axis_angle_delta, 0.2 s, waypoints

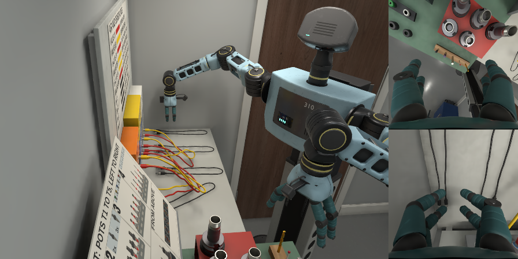R 192 -684 924, -4 0 -100, 52 86 -2, 25, tips 19 -21 131, 19 20 131, -19 21 131, -19 -21 131. L 471 269 1175, 0 0 -100, 0 -100 0, 112, tips 19 66 131, 19 -66 131, -19 -66 131, -19 66 131. Base. Camera 952 484 1646, -54 -68 -49, -80 60 5

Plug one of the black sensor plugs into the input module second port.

right position: -0.3 -3.4 -5.1; rotation: -0.55 0.60 -0.58 0.9; gripper: 2.6; thumb: 0.0 -0.1 0.0; index: 0.0 0.0 0.0; middle: 0.0 0.0 0.0; ring: 0.0 -0.1 0.0
left position: 0.0 0.0 0.0; rotation: 0.34 0.94 0.01 0.1
base: 0.0 0.0 0.0
